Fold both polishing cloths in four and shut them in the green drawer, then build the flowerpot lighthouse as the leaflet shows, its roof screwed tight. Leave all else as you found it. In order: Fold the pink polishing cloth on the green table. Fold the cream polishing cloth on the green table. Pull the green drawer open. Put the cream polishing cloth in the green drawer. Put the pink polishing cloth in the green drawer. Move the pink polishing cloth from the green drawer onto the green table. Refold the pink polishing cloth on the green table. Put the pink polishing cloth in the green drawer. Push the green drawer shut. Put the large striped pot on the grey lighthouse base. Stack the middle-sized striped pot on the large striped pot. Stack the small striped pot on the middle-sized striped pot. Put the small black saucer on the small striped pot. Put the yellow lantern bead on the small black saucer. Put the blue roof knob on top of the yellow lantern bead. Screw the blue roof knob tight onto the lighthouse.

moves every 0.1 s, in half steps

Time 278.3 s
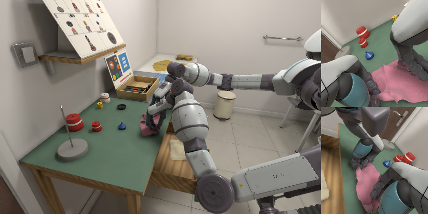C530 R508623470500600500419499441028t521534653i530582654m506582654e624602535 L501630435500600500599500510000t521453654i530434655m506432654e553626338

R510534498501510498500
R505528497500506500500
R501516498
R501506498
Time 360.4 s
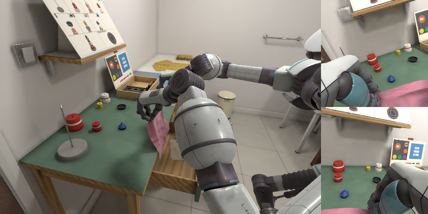C530 R503590447462590478427485567000t518546654i530557653m505563654e610578532 L492593403494595532597513480000t521451654i530435656m505438653e552596280

R430522518498498500500 L430522518500500498500
R433524519500498500500 L432524517e488502526
R435526519500498498500 L434524517502500500500
R437526518498498499500 L436526514501500498500
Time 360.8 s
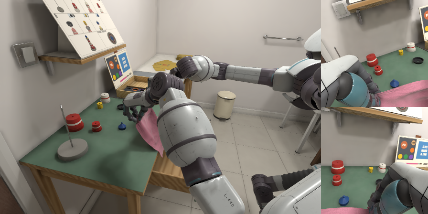C530 R489596451464590477426487566000t518546654i530557653m505563654e606580529 L478597406496595531597511479000t521451654i530435656m505438653e549596287

R440528517498498499500 L439530513
R442528517e486508487 L442530515500500498500
R446528516498498500500e486506487 L446530514500500498500
R450526515498498500500e489508488 L449526511501500498500
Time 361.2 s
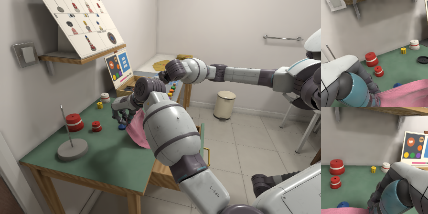C530 R477602454465590475425490566000t518546654i530557653m505563654e602582525 L466604409499595530597508478000t521451654i530435656m505438653e547597294

R456524513498498499500e486508487 L455524511
R461520510e489506488 L461520508500500500500
R467516508500498500500 L467518506
R481510507 L479508505500500500500
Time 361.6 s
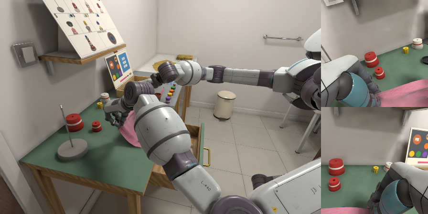C530 R470606456467591474425491565000t518546654i530557653m505563654e599583522 L458608411500595530597507477000t521451654i530435656m505438653e545598299

hold
hold
hold
R500500500
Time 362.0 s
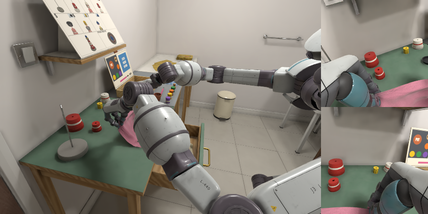C530 R469606456466590474425491565000t518546654i530557653m505563654e599584522 L458608411500595530597507477000t521451654i530435656m505438653e545598300

R500504500 L501502498
R501516498500500502500 L517510496500498502500
R506528492 L533520494501496506500
R515534488503500503500 L547524490502494508500e523522459
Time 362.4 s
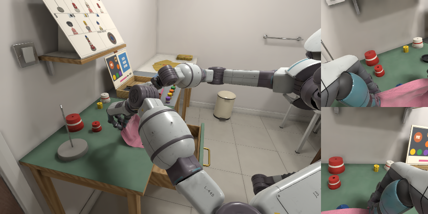C530 R470610455465590474425490565000t518546654i530557653m505563654e600586522 L462611410497595531597510479000t521451654i530435656m505438653e547600297

R525532485504500507500 L553522489504494507500
R537528484504498507500 L558518485502494510500
R546522484504498507500e525514518 L561520487502492510500
R546520486506498507500 L559520487502492510500
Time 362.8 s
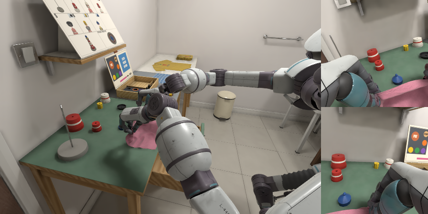C530 R478616452460589477425483564000t518546654i530557653m505563654e604590525 L474615408488594532597518485000t521451654i530435656m505438653e552606288

R546522486506498507500 L557526488502492508500
R544522487503498505500 L552530487502492508500
R542522487503500505500 L550530487502494508500e526520471
R538520488503500505500 L547528488500494506500e522516474
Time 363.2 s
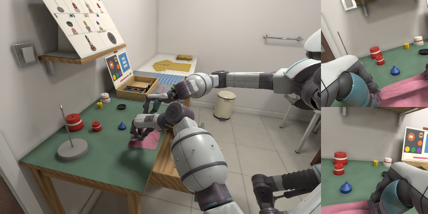C530 R487620449456588480426477563000t518546654i530557653m505563654e609594528 L485621405480592533597524491000t521451654i530435656m505438653e559612281

R536518489503500503500 L543526491500494506500e522518480
R531518492502500501500 L537524491501496506500e520518482
R525514492502498501500 L531522492501498504500
R515508494 L519514495500498502500
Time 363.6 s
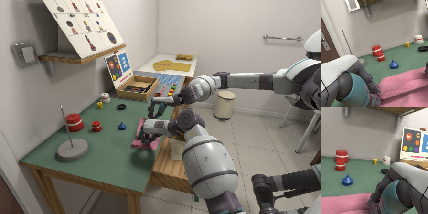C530 R494623447454587481426475562000t518546654i530557653m505563654e613597529 L493625403475591533596528494000t521451654i530435656m505438653e563615277

R506502499500500500500
hold
hold
hold
hold
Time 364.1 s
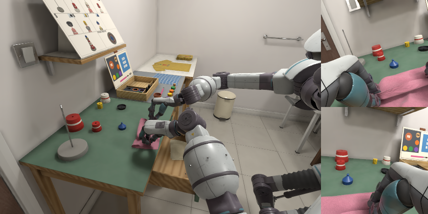C530 R494624447455587481426475562000t518546654i530557653m505563654e613597529 L493626403475591533596528494000t521451654i530435656m505438653e563616276

R502504500e500494502 L504506499
R504510499 L508510498498500499500
R506510499 L512512497498502499500
R506508499t504516495i500496499 L510510499i499513495
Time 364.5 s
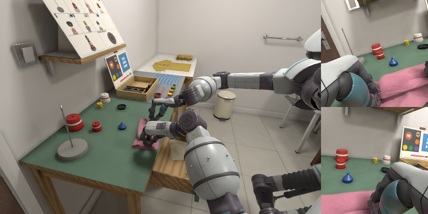C530 R495625447455587481426475562000t518546654i530557653m505563654e614597530 L495627403476592532596527493000t521451654i530435656m505438653e564616276

R504504499t504509497i500505502m500502500 Lt501492497i499505498m500496500
Rt503494499i500516503m500512500 Lt501507499i500490501m500487501
Rt502482500i501523502m500521500 Lt501518499i500482499m500481501
Rt502483501i501522500m500519500 Lt501521500i500481500m501485500
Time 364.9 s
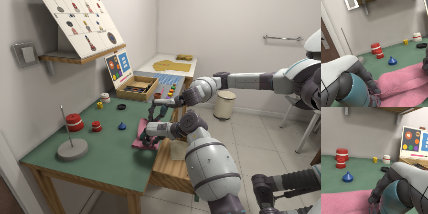C530 R495626447455587481426475562008t521543653i530570656m505574654e614597530 L495628403476592532596527493008t522456653i530428656m505427654e564617276

Rt500487500i500515500m500513500 Lt500515500i500484500m500487501
Ri499508499 Li500494499
Lt500501500
Lm500498500
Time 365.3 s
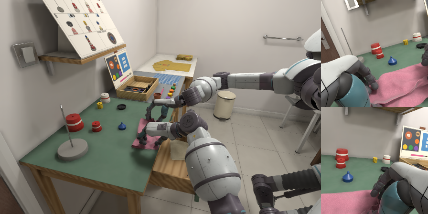C530 R495626447455587481426475562035t521531653i530585655m505586654e614597530 L495628403476592532596527493036t522471653i530414655m506415655e564617276

Rt500499500
hold
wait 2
R508502500502496491500 L508500498500500498500
R518502497503494481500 L514498497499502496500
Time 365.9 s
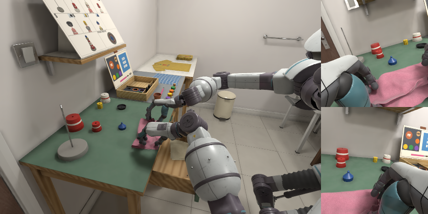C530 R496626447457588481425476561036t521530653i530586654m505587654e614597530 L496628402477592532596527493036t522471653i530414654m506414655e565617276

R526500497504494476500 L516496496499502494500
R528502497506492474500 L517496494
R532502504506492476500e498472507 L521496493499500496500
R533500508507492480500e503474512 L523494492
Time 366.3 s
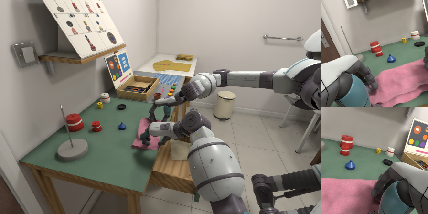C530 R503627447474595483418488556036t521530653i530586654m505587654e612592530 L500627401480593531597524492036t522471653i530414654m506414655e565616274

R536498511506492482500e507478513 L525490492500500502500
R535500510506490484500t500498500i500502500m500501500e509482512 L525488492499500504500
R532488510508486490500m500502500 L523478492496498509500
R529476509507480494500i500502500 L520472491493496514500
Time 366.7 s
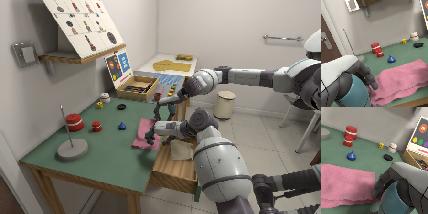C530 R510626449485598486413494549038t521529653i530587654m505587654e615587534 L505624399476592531596527492036t522471653i530414654m506414655e566615272

R527464508504472499500 L523470492494496518500e497490497
R523456509503468505500 L521470493494496518500
R516458506501472506500 L517476494495496514500
R512470505499480504500 L512484497496498507500
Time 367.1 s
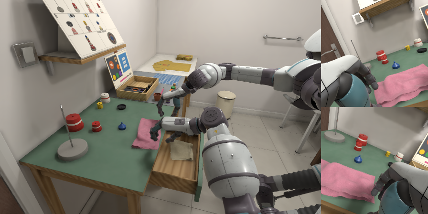C530 R515618451486598487405490530040t521528653i530588655m505588654e622583539 L509618397464590526592539494036t522471653i530414654m506414655e566614272

R504486501 L504494499
hold
R498500500500500500500 L498502500500500500500
R500500500 L500500500
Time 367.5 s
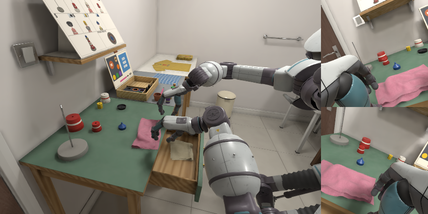C530 R516616451486598486404490526040t521528653i530588655m505589654e624582540 L509617397463589525592540494036t522471653i530414654m506414655e565614272

R500500500500498500500t500498500i500502500m500501500 L502500501500500502500t500498500i500501500m500502500
R496500499502492500500t500495500i500505500m500505500 L515498511498500509500t500497500m500501500
R489500499504484499500t500491500i500508500m500508500 L528496522494500518500t500493498i500503499m500502499
R485498498505474497500i500507500m501508500e499484502 L542496535493502529500t500499500i500499500m500501500
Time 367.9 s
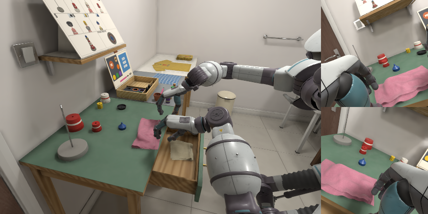C530 R515616451487598487403490520048t521524653i530592655m505593654e624582540 L512616399457587524589546493032t522468653i530415654m506415654e565616274

R481496497505468497500e496482501 L552496540490504535500i500501500
R480496495506466499500i500502500e493488498 L558496541491504537500
R480498493506464499500e491490496 L559498538493502537500
R480498495506464499500 L564502533495502536500
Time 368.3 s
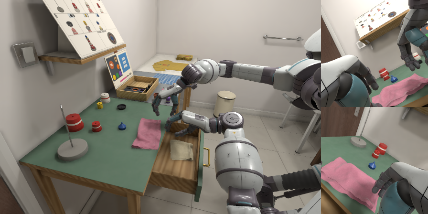C530 R511615450492599489401492494058t521519653i530597655m506598655e622579540 L523615408436574520573567488032t521468653i530416654m506416655e564622282

R480496495506464499500 L567508526497500538500e512540530
R480498493506466499500 L572514517501500537500e520540520
R480498493506466499500 L575518510505500536500e528544511
R482500492505464497500 L578522505507500537500e534548506
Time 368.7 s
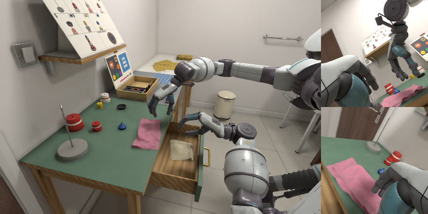C530 R507615448496600493405494468058t521519653i530597655m506598655e619577538 L537616412418554520552584488032t521468653i530416654m506416655e568631287

R482498492504464499500 L581526500507500537500e538546503
R480500493504464499500 L580528498507500537500e537544501
R481500490504464499500 L580530496509500537500e537540501
R481500488504466499500 L579538492509500537500e537538501
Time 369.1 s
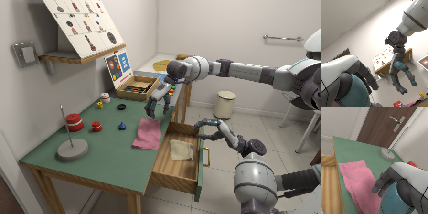C530 R503615447499600496418496444058t521519653i530597655m506598655e613576535 L555620412407528523527596494032t521468653i530416654m506416655e576641288

R481500490504466499500 L580548490509500537500e539536498
R481502488504464499500 L579562486507500537500e541534498
R481502488502464500500 L576576481507500535500t500498500m500502500e551538491
R482502488502464500500 L566590477508500533500t500499500i500499500m500501500e572546484
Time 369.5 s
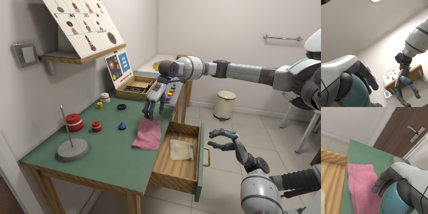C530 R499615444500600498435498424058t521519653i530597655m506598655e607577530 L572631408403500524500600500031t521468653i530416654m506416655e585649287

R482502488502464500500 L554598478507500529500t500495499i500502500m500502499e583550485
R482502488502464500500 L531602484505498519500t500499500i500500501m500502500e581546487
R482506486502464500500 L506600492503498512500m500501500e558534500
R480504487502466500500 L485572500501500506500t500497500i500501500m500501500e525518508
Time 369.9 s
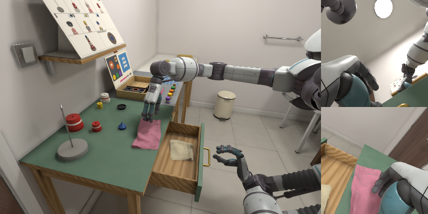C530 R495616442500600499458500409058t521519653i530597655m506598655e599579523 L580651405404483524484599504028t522465653i530416655m506418654e601658285

R480504487502466500500 L474540505499500502500t499500500i500503499e514510505
R482504486500464500500 L481518505t499500500e513506501
R484502486500466500500 Lt500501500i500501500
R487504489500474500500 L500500500
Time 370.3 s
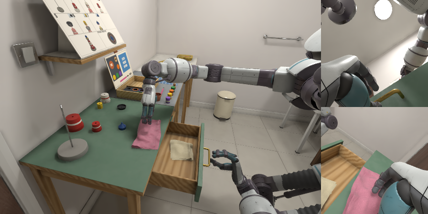C530 R492617439500600500483500401058t521519653i530597655m506598655e591579514 L576656406405482524482598504026t521465653i530419654m506419654e603659286

R490502492500482500500
hold
hold
hold
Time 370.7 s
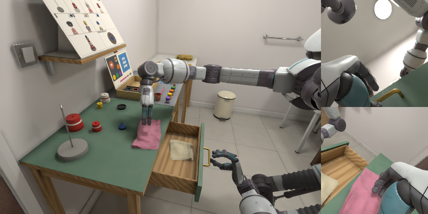C530 R490617438500600500491500400058t521519653i530597655m506598655e588580511 L576656406404483524483598504026t521465653i530418655m506419654e603659286

hold
R498514476502500500500
R496528453
R496536452
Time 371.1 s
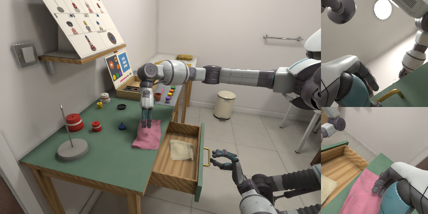C530 R490620433501600500491500400058t521519653i530597655m506598655e586581508 L576656406404483524483598504026t521465653i530418655m506419654e603659286

R497536466e493512487
R499536482e499512494
R500534494e501514498
R500520500
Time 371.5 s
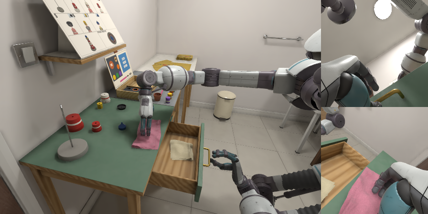C530 R490627428501600501491501400058t521519653i530597655m506598655e585584506 L576656406404483524483598504026t521465653i530418655m506419654e603659286

R500508500
hold
hold
hold
R500502500
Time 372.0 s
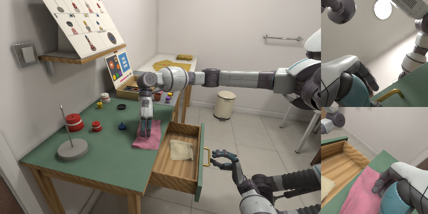C530 R490628428500600500491500400058t521519653i530597655m506598654e586584506 L576656406404483524483598504026t521465653i530418655m506419654e603659286

R500506500
R500508500
R500510500m499500500
hold
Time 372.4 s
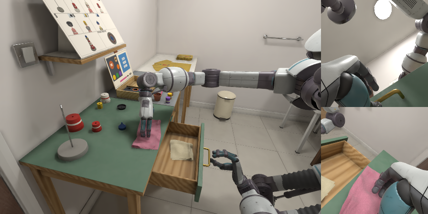C530 R490629428500600500491500400057t521519653i530596654m506597654e586585506 L576656406404482524483598504026t521465653i530418655m506419654e603659286

hold
Rt501500500
Ri500502500
Rm500501501
hold
Ri501502501
Rt500504500i500497500m500497500
R500510502502500500500t500505500i500496500m500495500
Ri500495500
Rt500504500m500495500
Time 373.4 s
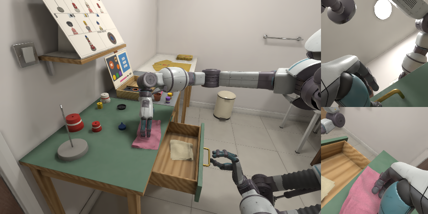C530 R490629428500600500491500400052t521522653i530595654m506593654e586585506 L576656406404482524483598504026t521465653i530418655m506419654e603659286

Rt500504500i500495500m500496500
Rt500504500i500495500m500496500
Rt500504500i500495500m500496500
Rt500504500i500495500m500496500
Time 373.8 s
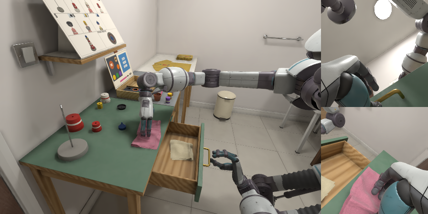C530 R490629428500600500491500400044t521525653i530591655m506589654e586585506 L576656406404482524483598504026t521465653i530418655m506419654e603659286

Rt500504500i500495500m500496500
R499508502t500504500i500495500m500496500
R499510502t500505500i500495500m500496500
Rt500505500i500495500m500496500
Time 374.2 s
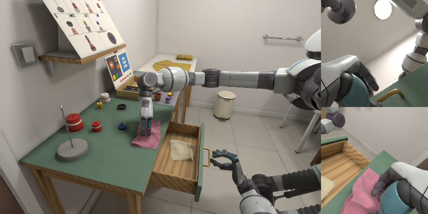C530 R490629428500600500491500400036t521529653i530587655m506584654e586585506 L576656406404482524483598504026t521465653i530418655m506419654e603659286

Rt500505500i500495500m500496500
Rt500505500i500495500m500496500
Rt500505500i500495500m500496500
Rt500505500i500494500m500496500
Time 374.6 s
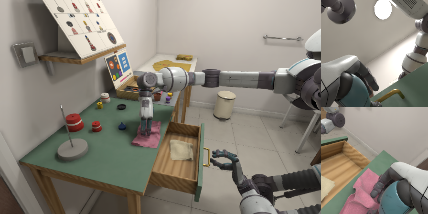C530 R490628428500600500491500400027t521534654i530583655m506579654e586585506 L576656406404482524483598504026t521465653i530418655m506419654e603659286

R500510502t500506500i500494500m500496501
Rt500506500i500494500m500496501
Rt500506500i500494500m500495500
Rt500506500i500494500m500494500
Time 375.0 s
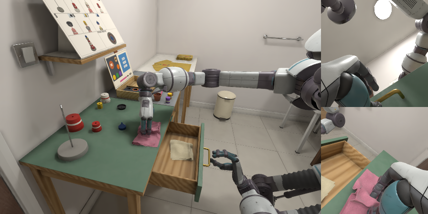C530 R490628428500600500491500400015t521540654i529577655m506574655e586585506 L576656406404482524483598504026t521465653i530418655m506419654e603659286

Rt500506500i500494500m500494500
R499510502t500507500i500493500m500494500
Rt500507499i500493499m500494499
Rt500508499i500493499m500494499
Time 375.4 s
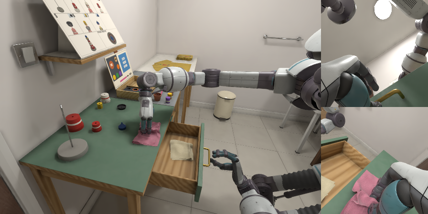C530 R490628428500600500491500400003t521545654i529570655m506568655e586585506 L576656406404482524483598504026t521465653i530418655m506419654e603659286

Rt500508499i500493499m500494499
R500508502t500503499i500498500
Rt501506498i500496499m500498499
R500510502t501512496i500492497m500496498
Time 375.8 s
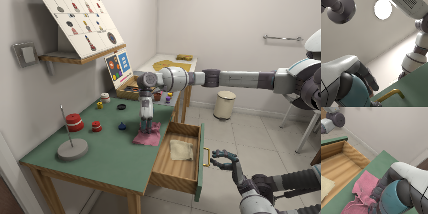C530 R490628428500600500491500400001t521545654i530568656m505565655e586585506 L576656406404482524483598504026t521465653i530418655m506419654e603659286

Rt502517495i500489496m501495497
Rt502518495i500489496m501494498
hold
hold
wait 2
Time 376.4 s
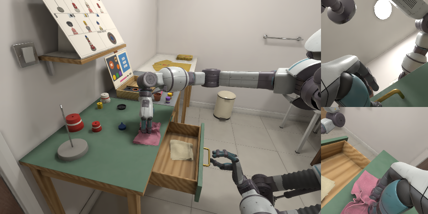C530 R490628428500600500491500400000t521546654i530568655m506565656e586585506 L576656406404482524483598504026t521465653i530418655m506419654e603659286

R500486500
R502468500
R504450499498500500500
R508442498494504501500
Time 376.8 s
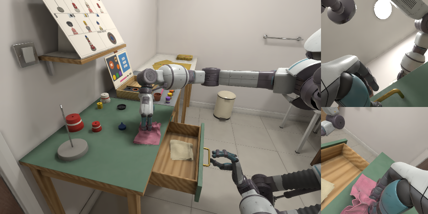C530 R490622428500600500491500400000t521547654i530567655m506566656e586583507 L576656406404483524483598504026t521465653i530418655m506419654e603659286

R513432493486508502500e517484525
R520428489478512504500e525492535
R523426486474516505500e533502539
R524434488474516503500e534510537
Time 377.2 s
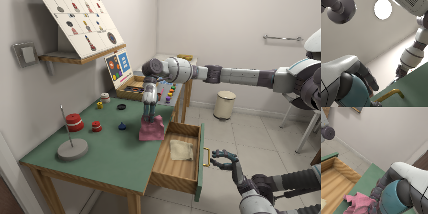C530 R494607425497599487483486402000t521547654i530567655m506566656e590581513 L576656406404483524483598504026t521465653i530418655m506419654e603659286

R518448489478512502500
R512466491484508502500
hold
R501496498
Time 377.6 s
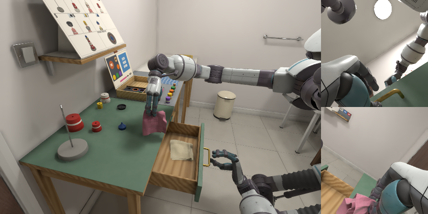C530 R496599423494597476477475406000t521547654i530567655m506566656e594582518 L576656406404483524483598504026t521465653i530418655m506419654e603659286

R500500500
hold
hold
hold
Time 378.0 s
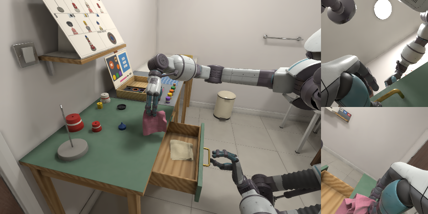C530 R496599423494597475477475406000t521547654i530567655m506566656e594582517 L576656406404483524483598504026t521465653i530418655m506419654e603659286

hold
hold
hold
hold
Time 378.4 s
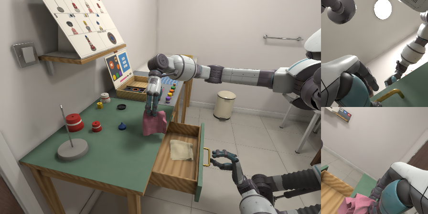C530 R496599423494597475477475406000t521547654i530567655m506566656e594582517 L576656406404483524483598504026t521465653i530418655m506419654e603659286

hold
hold
hold
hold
